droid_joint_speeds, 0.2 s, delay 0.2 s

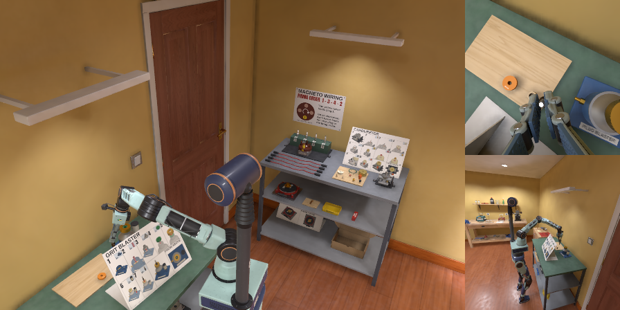R joints -24 58 -56 82 73 63 -84, 684 -32 1001, 29 20 -93, 58 -82 0, 9. Torso joints 429. Base. Camera -415 1130 2307, 32 -82 -48, -93 -37 1

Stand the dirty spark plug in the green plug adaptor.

[-0.02, -0.01, -0.21, -0.03, -0.05, -0.02, 0.68, 1.00, 0.003, 0.000, 0.000, 0.00]
